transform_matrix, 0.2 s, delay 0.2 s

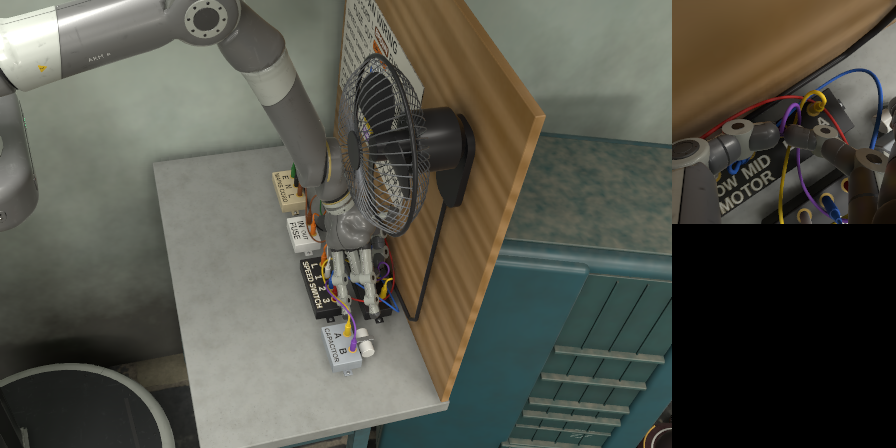R 732 -129 54, 37 -34 -87, -67 -74 0, 3, tips 0 -16 159, 30 107 170, 0 10 160, -30 106 170. Base. Camera 222 -960 1211, 30 61 -73, 93 -37 7
matrix: 0.643 -0.671 0.370 0.732 -0.580 -0.741 -0.337 -0.129 0.500 0.002 -0.866 0.054; gripper: 0.003; thumb: 0.000 -0.016 0.159; index: 0.030 0.107 0.170; middle: 0.000 0.010 0.160; ring: -0.030 0.106 0.170
base: 0.000 0.000 0.000

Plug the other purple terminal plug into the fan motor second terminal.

matrix: 0.637 -0.674 0.373 0.732 -0.583 -0.739 -0.338 -0.128 0.504 -0.002 -0.864 0.054; gripper: 0.023; thumb: 0.000 -0.025 0.157; index: 0.030 0.124 0.157; middle: 0.000 0.021 0.160; ring: -0.030 0.132 0.150
